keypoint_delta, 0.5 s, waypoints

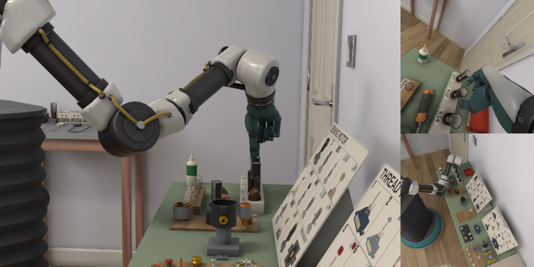R 131 251 1351, -1 100 0, 21 0 98, 23, tips 15 20 124, 15 73 126, 6 43 74, -10 40 66, -22 39 60. Base. Camera 357, 0 15 99, 100 -1 0

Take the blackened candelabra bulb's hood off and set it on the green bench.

R500528500502500504500500495t500500500i500500500m500500500r500500500l500500500 B500500500
